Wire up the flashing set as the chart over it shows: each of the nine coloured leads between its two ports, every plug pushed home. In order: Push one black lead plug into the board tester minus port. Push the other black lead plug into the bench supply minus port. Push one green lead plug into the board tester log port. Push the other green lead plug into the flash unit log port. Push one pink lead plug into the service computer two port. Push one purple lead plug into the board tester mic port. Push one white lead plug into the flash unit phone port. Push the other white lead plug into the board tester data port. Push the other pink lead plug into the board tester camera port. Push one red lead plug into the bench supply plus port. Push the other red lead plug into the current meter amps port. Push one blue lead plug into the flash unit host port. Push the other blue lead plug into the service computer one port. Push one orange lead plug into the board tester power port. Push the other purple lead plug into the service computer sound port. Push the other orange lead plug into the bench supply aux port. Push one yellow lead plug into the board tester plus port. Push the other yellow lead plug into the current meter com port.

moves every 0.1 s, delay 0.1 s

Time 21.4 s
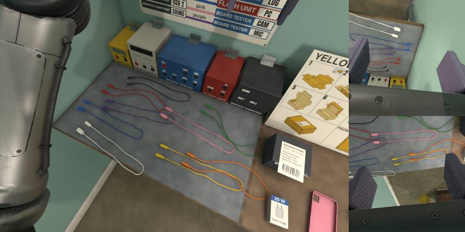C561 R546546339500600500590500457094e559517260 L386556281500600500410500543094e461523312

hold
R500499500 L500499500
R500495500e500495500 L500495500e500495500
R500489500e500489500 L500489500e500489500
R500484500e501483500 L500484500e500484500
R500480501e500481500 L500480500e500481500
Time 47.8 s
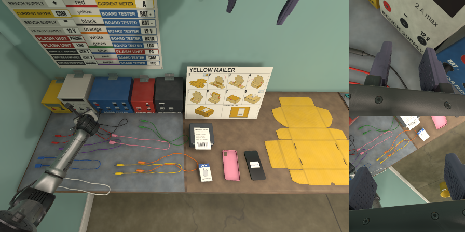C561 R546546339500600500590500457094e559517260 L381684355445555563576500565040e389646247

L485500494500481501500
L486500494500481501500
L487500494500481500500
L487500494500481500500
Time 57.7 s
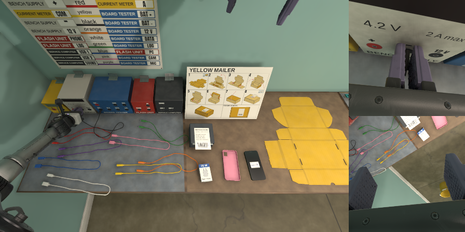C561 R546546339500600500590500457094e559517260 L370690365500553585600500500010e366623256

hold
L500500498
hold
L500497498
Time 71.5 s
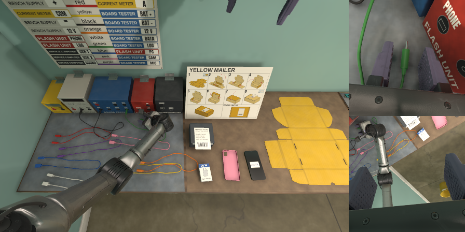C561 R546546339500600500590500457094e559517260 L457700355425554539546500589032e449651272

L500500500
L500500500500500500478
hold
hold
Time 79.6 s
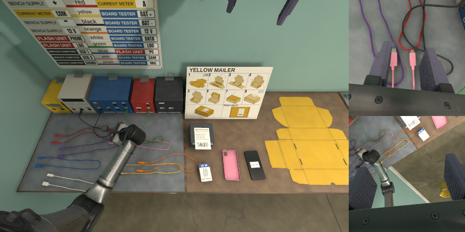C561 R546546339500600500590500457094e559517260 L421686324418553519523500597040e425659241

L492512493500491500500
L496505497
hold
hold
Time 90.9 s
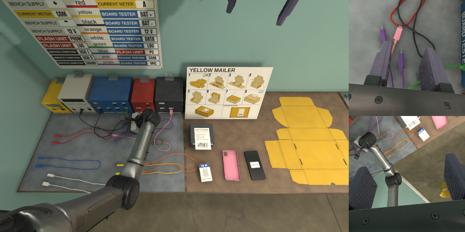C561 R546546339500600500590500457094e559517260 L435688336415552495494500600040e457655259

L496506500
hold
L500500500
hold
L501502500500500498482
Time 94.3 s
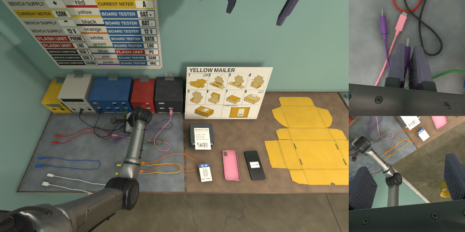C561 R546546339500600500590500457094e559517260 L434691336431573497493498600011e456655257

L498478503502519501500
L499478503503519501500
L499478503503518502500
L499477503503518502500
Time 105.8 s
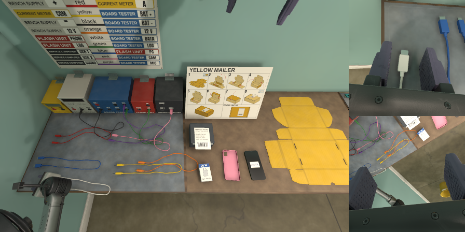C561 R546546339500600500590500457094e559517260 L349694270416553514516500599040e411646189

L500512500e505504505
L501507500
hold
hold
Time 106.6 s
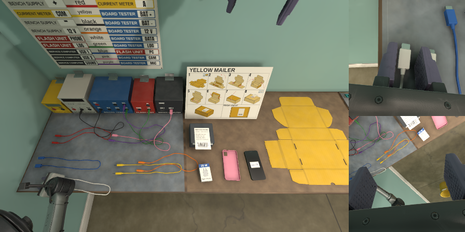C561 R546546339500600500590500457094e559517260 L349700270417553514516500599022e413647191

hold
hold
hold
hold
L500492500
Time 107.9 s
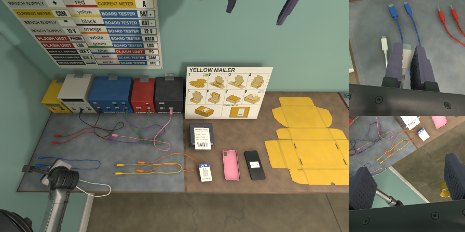C561 R546546339500600500590500457094e559517260 L368678286424554537544501590015e409644187

L545487538500518500500e496507516
L546492538500518500500e498509519
L546496538500518499500
L546498538500518499500
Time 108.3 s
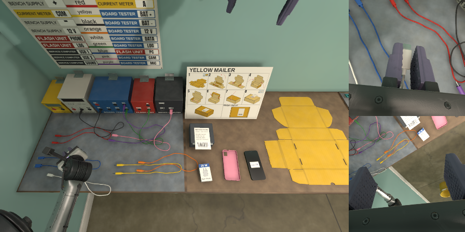C561 R546546339500600500590500457094e559517260 L387673302436554555566501575015e407647194

L546499537500517499500
L547499537500517500500
L547499537500518500500e499509532
L547499537499518499500e500509534
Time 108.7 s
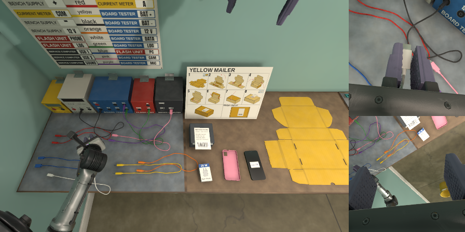C561 R546546339500600500590500457094e559517260 L407672318452554569583502556015e405651206

L547500537499517499500
L547502537500517499500
L547505536500517499500
L546511535499516499500e507505537
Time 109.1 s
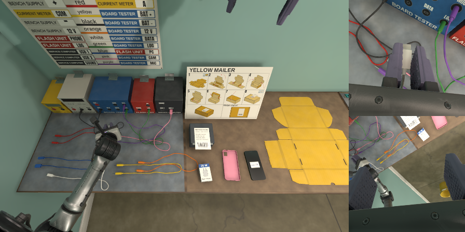C561 R546546339500600500590500457094e559517260 L427673333471555579594501534015e405654221

L545516534499515499500e511504536
L545521533500515499500e513503535
L541524532500514500500e513502534
L530527529499512500500e509500531
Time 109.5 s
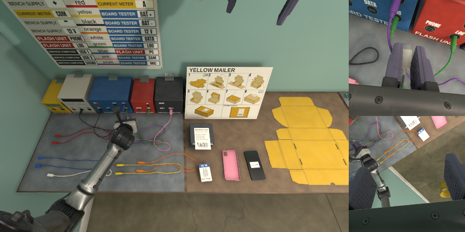C561 R546546339500600500590500457094e559517260 L446680348489555583599501513015e410656237

L518527526499511499500
L507519522500507499500
L501509518
L500503510
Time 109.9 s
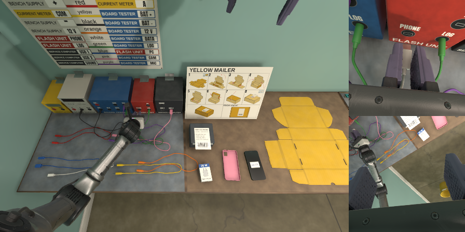C561 R546546339500600500590500457094e559517260 L453689358499556583600501500015e412655249

hold
hold
hold
hold
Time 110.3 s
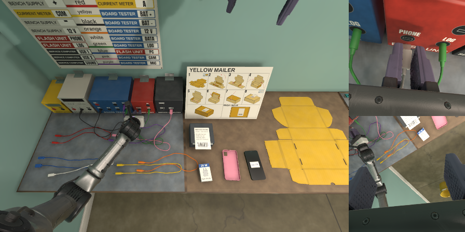C561 R546546339500600500590500457094e559517260 L453689360500556583600500500015e413655251

L500500503502501500500
L500500506503501500500
L500500508
L501499508501500499500
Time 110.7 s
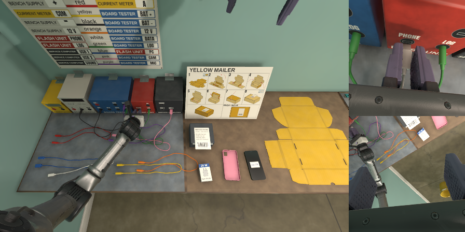C561 R546546339500600500590500457094e559517260 L453689362500554584600500499015e413655251

L500498509
L500496511
L500495514
L500494515
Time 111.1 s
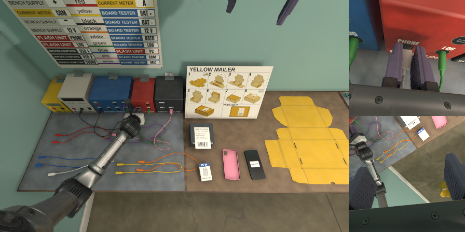C561 R546546339500600500590500457094e559517260 L453689364501555584600500499015e413654254

L500494514
L500494510
L500495507503500500500
L500497504
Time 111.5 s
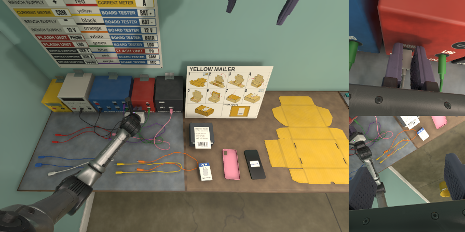C561 R546546339500600500590500457094e559517260 L453689365501555583600500499015e413654256

L500498501
L500499498
hold
L500499498
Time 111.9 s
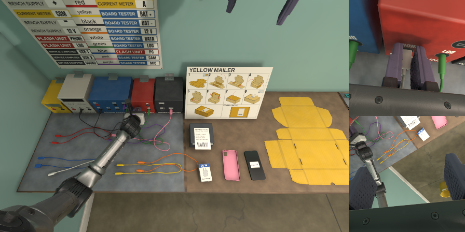C561 R546546339500600500590500457094e559517260 L453689364501553585600500499015e413655254

hold
hold
hold
hold
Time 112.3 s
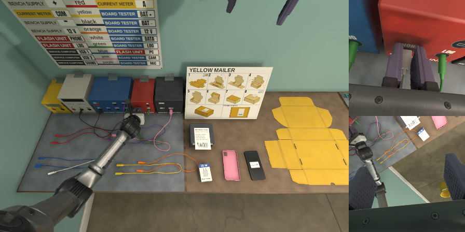C561 R546546339500600500590500457094e559517260 L453689364501553585600500499015e413655254

L500499498500500500512
hold
hold
hold
hold
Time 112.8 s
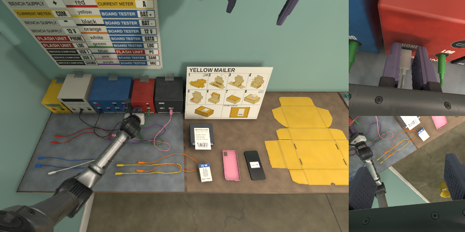C561 R546546339500600500590500457094e559517260 L453689364501553585600500499024e413654254

L500497497
L500491492e499502492
L499484483500496500500
L499480472500490500500
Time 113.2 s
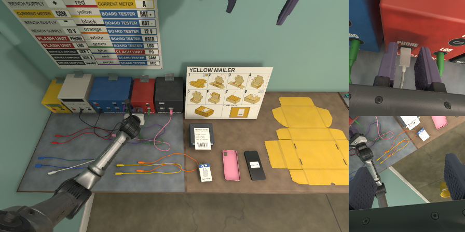C561 R546546339500600500590500457094e559517260 L453687363501553585600500499027e413655252

L492479466500485500500
L483482466500482500500
L470484469500481500500
L460484471500481501500e505502469
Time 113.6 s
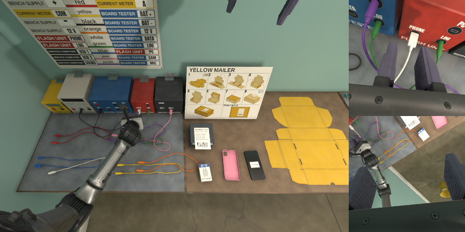C561 R546546339500600500590500457094e559517260 L449679350485553583598499518027e416658240

L454485471500481501500
L453489471500480500513
L452493471500480500500
L452496471500481501500
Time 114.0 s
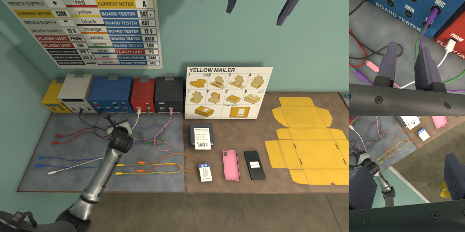C561 R546546339500600500590500457094e559517260 L432673337463553576590500544027e417658228

L452499470500481501500e502498475
L451501470500480501500
L452502470500480500500
L452502470500481500500
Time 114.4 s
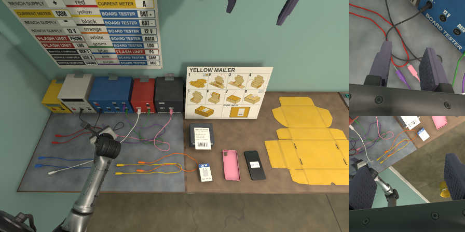C561 R546546339500600500590500457094e559517260 L411672325443553563574500567040e417657217

L452502469500481500500
L453502469500481501500
L454504469500481501500
L454506469500481500500
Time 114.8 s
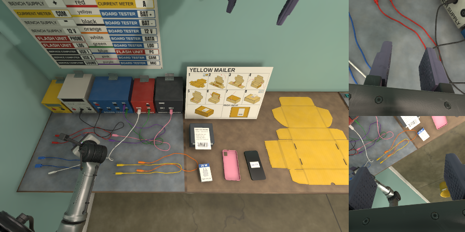C561 R546546339500600500590500457094e559517260 L391673312428553545553500585040e416655210

L455509469500481500500
L456512470499480500500e504500497
L457515471499481500500
L459518472500481500500
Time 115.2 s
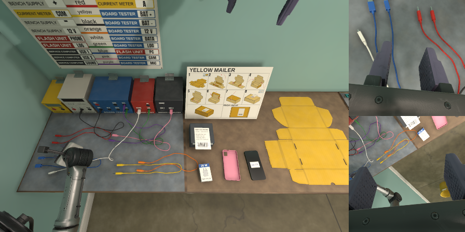C561 R546546339500600500590500457094e559517260 L372676299419553523528500596040e416654206

L460522472500481501500
L462525473500482501500
L469522479500485500500
L479515485500490500500
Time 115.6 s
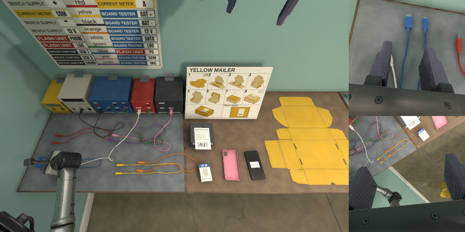C561 R546546339500600500590500457094e559517260 L355685287415553501501500600040e416655208

L489508492500495500500
L497504497500498500500
L500501500
hold
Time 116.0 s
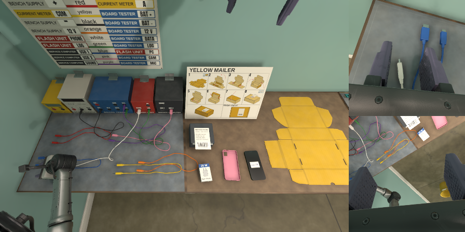C561 R546546339500600500590500457094e559517260 L349690282415553492491500600040e415655210

hold
L501503502
L503509506
L504513507
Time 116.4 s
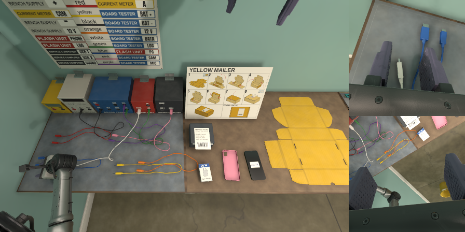C561 R546546339500600500590500457094e559517260 L349690283415553492491500600040e415655210

L503516505
L501514504
L499509505
L498504507
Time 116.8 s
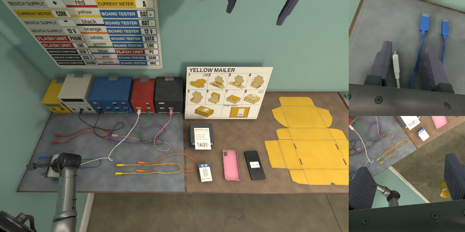C561 R546546339500600500590500457094e559517260 L350696285415553492491500600040e416656213

L497502508
L497499508
L497497508
L498492503
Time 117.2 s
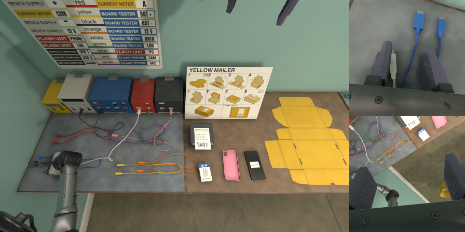C561 R546546339500600500590500457094e559517260 L349697289415553492491500600040e414656217

L499485496
L499482490
L499486488
L499492491
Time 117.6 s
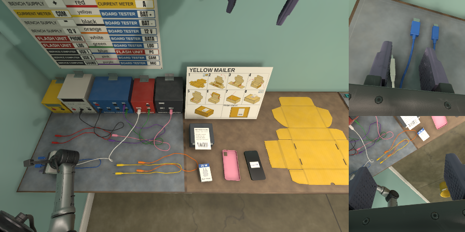C561 R546546339500600500590500457094e559517260 L349692287415553492491500600040e414656214

L499497496
hold
L500500500
L500500500500500500482
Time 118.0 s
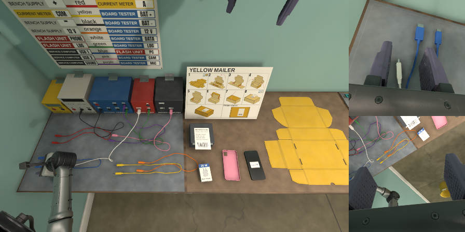C561 R546546339500600500590500457094e559517260 L348690285415553492491500600040e414655212

L502503499
L505508499
L507514499
L507517499
L505516499
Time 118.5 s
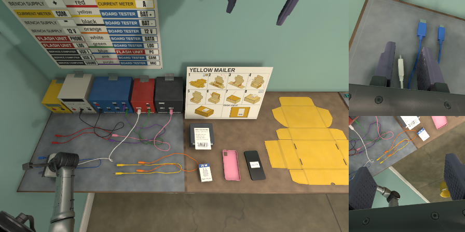C561 R546546339500600500590500457094e559517260 L350693285415553492491500600028e415655212

L503512500
L502508498
L501503496
L501501493
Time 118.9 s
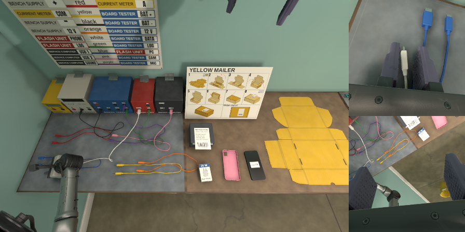C561 R546546339500600500590500457094e559517260 L351698284415553492491500600022e416656212

L502500493
L501501495
L500502499
L499503502
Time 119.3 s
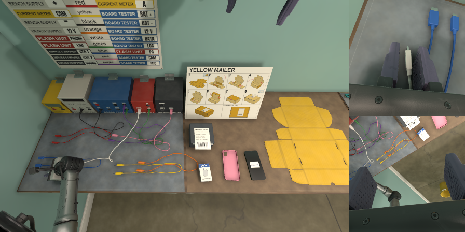C561 R546546339500600500590500457094e559517260 L352699282415553492491500600022e417656210

L499503504
L500503503
hold
L500500500
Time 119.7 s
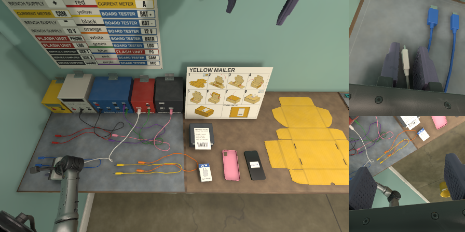C561 R546546339500600500590500457094e559517260 L352700283415553492491500600022e417656211

L500500500500500500478
hold
hold
hold
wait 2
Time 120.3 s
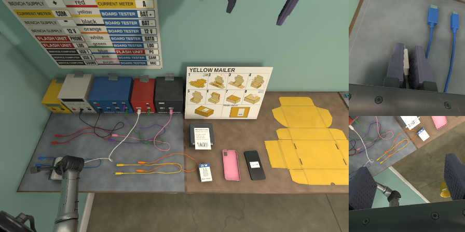C561 R546546339500600500590500457094e559517260 L352700283415553492491500600008e417656211

hold
hold
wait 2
L500493501500501500500
L502486503500502500500
